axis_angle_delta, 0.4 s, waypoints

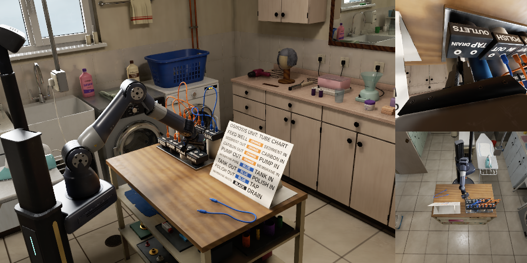R 664 -241 116, 65 9 -76, -13 99 1, 13. Base. Camera -859 -1200 935, 78 50 -37, 51 -86 -6

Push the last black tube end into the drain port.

position: -0.3 -0.1 -1.5; rotation: -0.03 -1.00 -0.03 4.7; gripper: 0.0
base: 0.0 0.0 0.0
